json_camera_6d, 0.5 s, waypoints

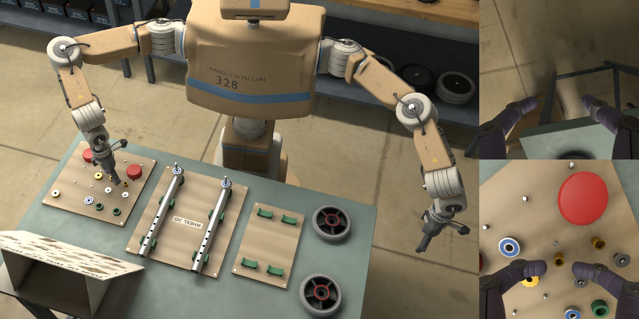R -431 59 1591, -1 59 81, 62 64 -46, 27, tips 0 -22 130, 0 22 131. L 542 236 1401, -1 59 81, -46 72 -53, 56, tips 0 37 146, 0 -36 147. Base. Camera 1344, 1 -59 -81
{"right": {"position": [-0.431, 0.059, 1.591], "rotation": [0.786, -0.495, 0.372, 0.619, 0.637, -0.460], "gripper": 0.027, "thumb": [0.000, -0.022, 0.130], "index": [0.000, 0.022, 0.131]}, "left": {"position": [0.542, 0.236, 1.401], "rotation": [0.890, 0.374, -0.261, -0.456, 0.716, -0.529], "gripper": 0.056, "thumb": [0.000, 0.037, 0.146], "index": [0.000, -0.036, 0.147]}, "base": [0.000, 0.000, 0.000]}

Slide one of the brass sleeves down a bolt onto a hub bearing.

{"right": {"position": [-0.431, 0.070, 1.606], "rotation": [0.785, -0.494, 0.373, 0.619, 0.636, -0.461], "gripper": 0.023, "thumb": [0.000, -0.021, 0.130], "index": [0.000, 0.018, 0.130]}, "left": {"position": [0.542, 0.236, 1.401], "rotation": [0.890, 0.375, -0.261, -0.456, 0.716, -0.529], "gripper": 0.057, "thumb": [0.000, 0.037, 0.146], "index": [0.000, -0.036, 0.147]}, "base": [0.000, 0.000, 0.000]}
